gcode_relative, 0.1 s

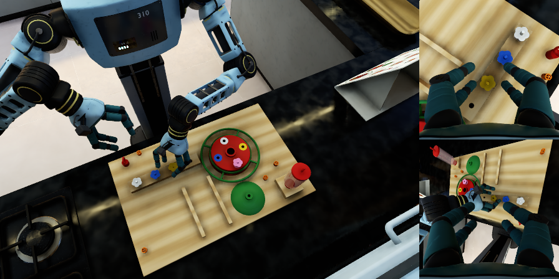R 415 -146 273, 36 47 -81, 13 -88 -45, 46, tips 19 -31 131, 19 31 131, -19 31 131, -19 -31 131. L 465 -58 70, 29 -42 -86, -83 -56 0, 47, tips 19 32 131, 19 -31 131, -19 -31 131, -19 31 131. Base. Camera 805 -77 880, -41 20 -89, 42 91 1

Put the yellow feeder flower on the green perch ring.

T1 G91 G1 X0.0 Y0.0 Z0.0 A0.0 B0.0 C0.0 S46.6
T2 G91 G1 X0.6 Y0.0 Z-5.8 A0.0 B0.0 C0.0 S46.9
